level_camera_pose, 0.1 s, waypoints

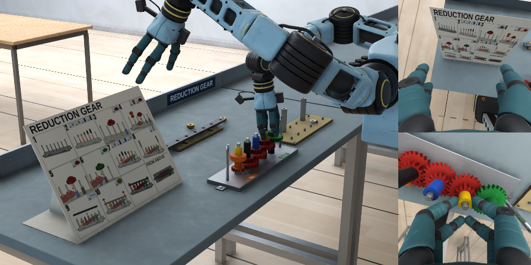R 212 635 1778, 16 99 -3, 25 -1 97, 17, tips 19 -16 131, 19 17 132, -19 7 128, -19 -7 128. L -112 331 1367, -42 88 21, 45 0 89, 112, tips 19 66 131, 19 -66 131, -19 -66 131, -19 66 131. Base. Camera 733, 0 34 94, 100 0 0
R553659695516599497525499597017t500500500i500500500m500500500r500500500 L472583592458588521545500589112t500500500i500500500m500500500r500500500 B500500500

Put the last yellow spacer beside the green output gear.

R553659695517599496524500597032t500493500i500507499m500512502r500487502
